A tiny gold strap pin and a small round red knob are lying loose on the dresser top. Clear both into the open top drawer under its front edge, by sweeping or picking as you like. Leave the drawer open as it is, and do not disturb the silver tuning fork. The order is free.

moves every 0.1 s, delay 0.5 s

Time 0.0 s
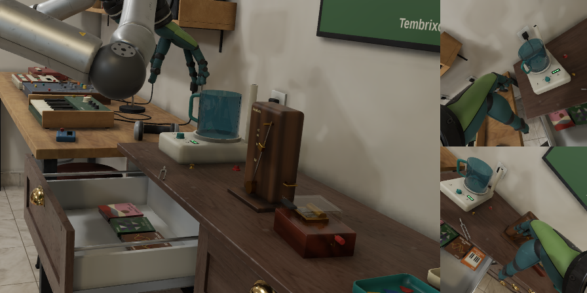C513 R480539592500600500583500556096t515488623i521606624m504606625r487607622l472604602e462527500 L445538692500600500417500444096t515512623i521394624m504394625r487393622l472396602e349525702

hold
R500503503
R500508508
R501517518500499501500
R502526527500498502500
R502532533500498502500
R503535536500498502500
R503536537500497502500
R504538538500497503500
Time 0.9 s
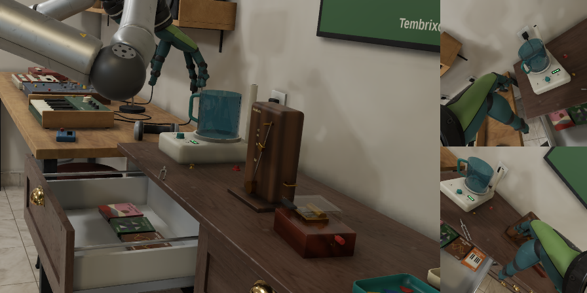C513 R480541595500600500583500556096t515488623i521606624m504606625r487607622l472604602e462528501 L445538692500600500417500444096t515512623i521394624m504394625r487393622l472396602e349525702

R504537536500498502500
R505537536500498502500
R505537536500498502500e491505531
R505539536500497502500e491502532
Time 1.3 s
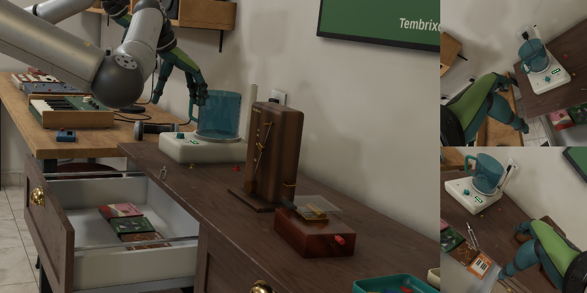C513 R481558611495600499580504559096t515488623i521606624m504606625r487607622l472604602e460534515 L445538692500600500417500444096t515512623i521394624m504394625r487393622l472396602e349525702

R506539535500497502500e494493533
R506539535500498502500e495485535
R507537534500498502500e493481539
R507534532501498502500e486485543
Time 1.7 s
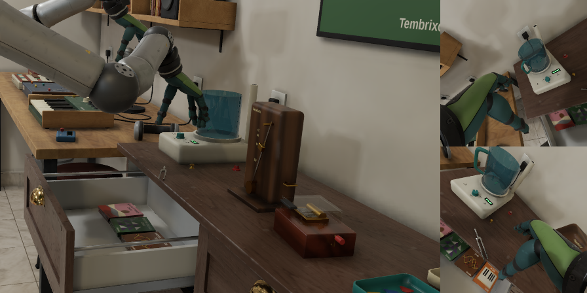C513 R483572625492600498578508562096t515488623i521606624m504606625r487607622l472604602e456538525 L445538692500600500417500444096t515512623i521394624m504394625r487393622l472396602e349525702

R507528526501498502500e481493539
R505518517
R503510509
hold
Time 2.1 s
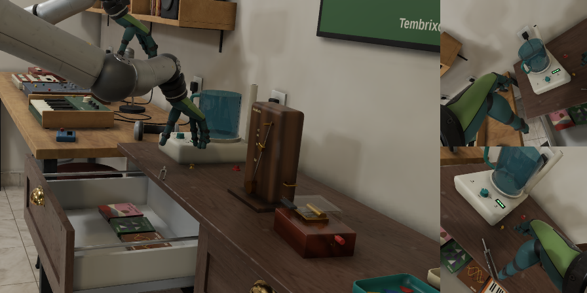C513 R485591642487599496575512565096t515488623i521606624m504606625r487607622l472604602e452533545 L445538692500600500417500444096t515512623i521394624m504394625r487393622l472396602e349525702

R500501501
hold
hold
R499505500
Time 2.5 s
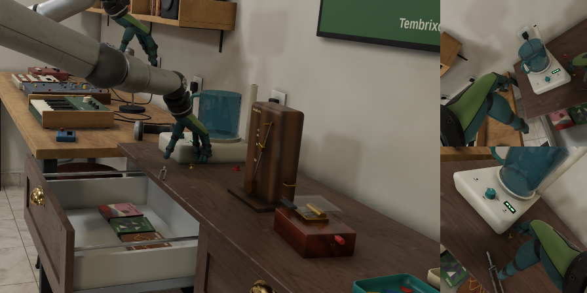C513 R487600650485599496573513567096t515488623i521606624m504606625r487607622l472604602e445531558 L445538692500600500417500444096t515512623i521394624m504394625r487393622l472396602e349525702

R499512499
R497511497
R495505495
R495501493500495500500
R498500492500488500500
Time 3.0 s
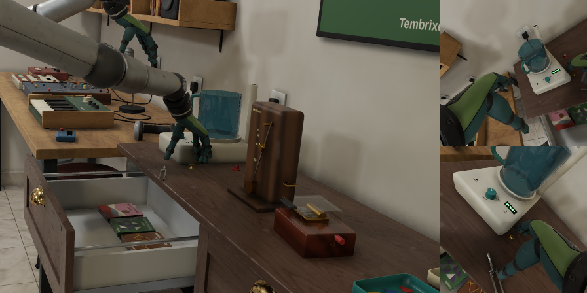C513 R487600651486599497574513567096t515488623i521606624m504606625r487607622l472604602e444532558 L445538692500600500417500444096t515512623i521394624m504394625r487393622l472396602e349525702

R501500491500483500500
R502500491500481501500
R502500491500482501500
R503500489500483500500
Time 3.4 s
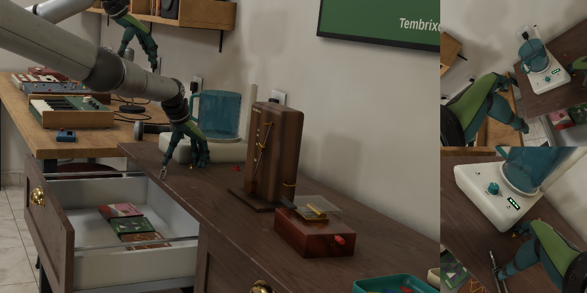C513 R485604650486599497574513566096t515488623i521606624m504606625r487607622l472604602e444534556 L445538692500600500417500444096t515512623i521394624m504394625r487393622l472396602e349525702

R502500488500482500500
R501499487500482500500e506497492
R501500484499483500500e509494488
R501499480499484500500e510497484
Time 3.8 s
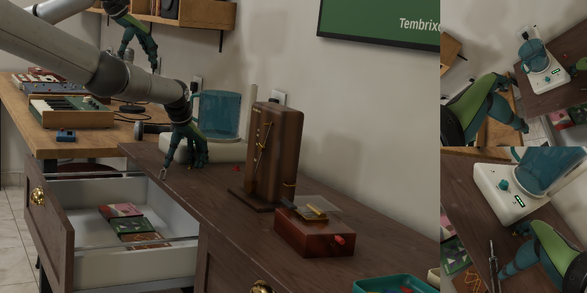C513 R485604645487599493554513583096t515488623i521606624m504606625r487607622l472604602e448535551 L445538692500600500417500444096t515512623i521394624m504394625r487393622l472396602e349525702

R500500473500485500500e511502474
R498500465500488501500e512506463
R497500460499493501500e510509456
R495500459
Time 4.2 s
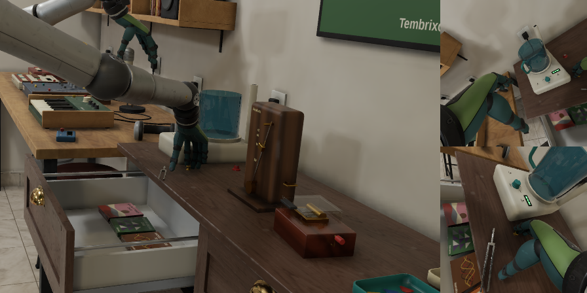C513 R486604640489599490530513595096t515488623i521606624m504606625r487607622l472604602e450535546 L445538692500600500417500444096t515512623i521394624m504394625r487393622l472396602e349525702

R493500459499503500500
R491500459499508500500
R489500464500513501500
R487500471500516501500
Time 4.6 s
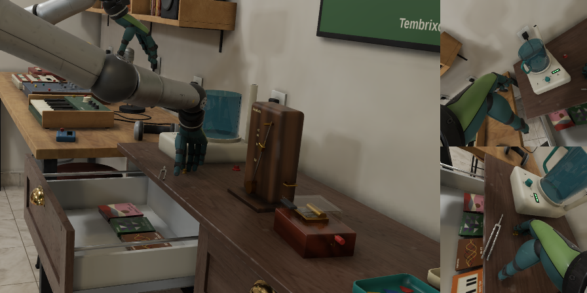C513 R486604627492599487510514598096t515488623i521606624m504606625r487607622l472604602e455537531 L445538692500600500417500444096t515512623i521394624m504394625r487393622l472396602e349525702

R487500479500516501500
R487500484500516500500e498500478
R486500485499517500500
R484499484499516501500
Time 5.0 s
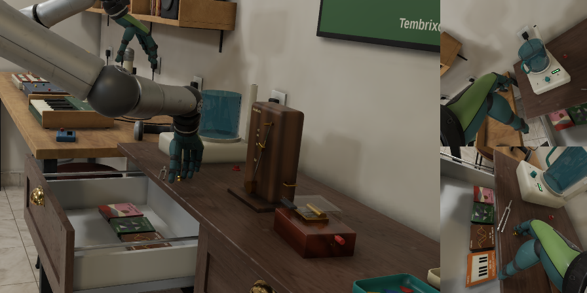C513 R484604611492599487515515598096t515488623i521606624m504606625r487607622l472604602e458539515 L445538692500600500417500444096t515512623i521394624m504394625r487393622l472396602e349525702

R483499482500512501500
R484496480500507500500
R486493482
R490490487
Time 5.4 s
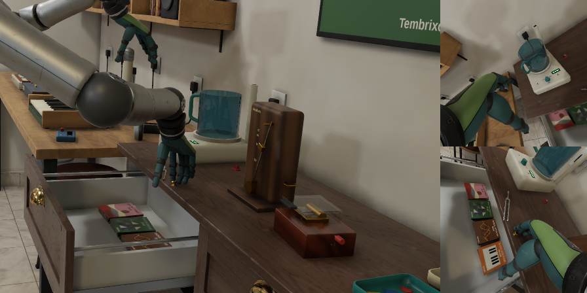C513 R477604600488599490541514590096t515488623i521606624m504606625r487607622l472604602e457540499 L445538692500600500417500444096t515512623i521394624m504394625r487393622l472396602e349525702

R495492492
R498496497
hold
hold
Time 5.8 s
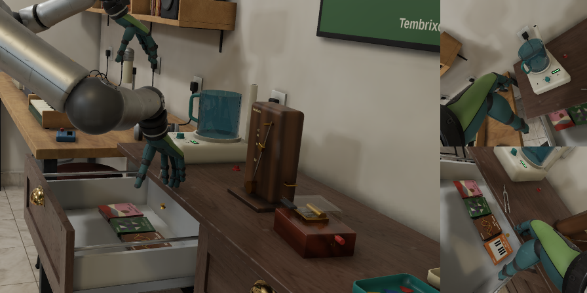C513 R471603592486599491554515583096t515488623i521606624m504606625r487607622l472604602e455541491 L445538692500600500417500444096t515512623i521394624m504394625r487393622l472396602e349525702

R502497493 L505504496
R504492484 L510509492
R507486472 L519516485500501501500
R509482461 L527521480500502502500
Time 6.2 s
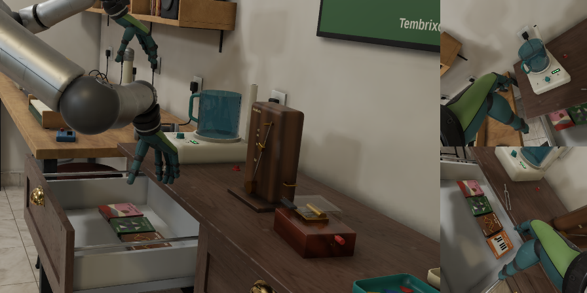C513 R468600588486599491554515583096t515488623i521606624m504606625r487607622l472604602e454540487 L445538692500600500417500444096t515512623i521394624m504394625r487393622l472396602e349525702

R511479454e491477458 L532525475500502502500
R511477452 L534526473500501502500
R511477451 L535526473500501502500
R511478451 L535526473500502502500
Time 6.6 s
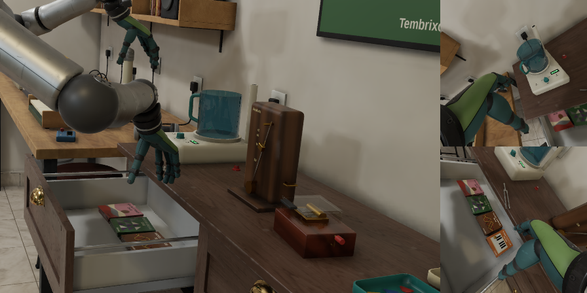C513 R469598585486599491554515583096t515488623i521606624m504606625r487607622l472604602e454539484 L447540690500600500417500444096t515512623i521394624m504394625r487393622l472396602e352527701

R511477451 L535527473499502502500
R511477451 L536527474499502501500
R511478453 L537527476500502501500
R510480457 L536527478500502502500
